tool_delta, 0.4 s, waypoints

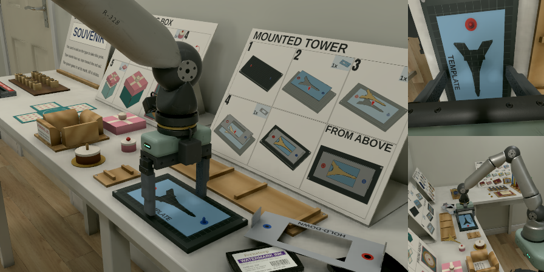R -43 355 645, -1 100 -2, 77 3 64, 97. Base. Camera 379, 0 35 94, 100 -1 0

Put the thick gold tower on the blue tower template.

R501501484500500499494
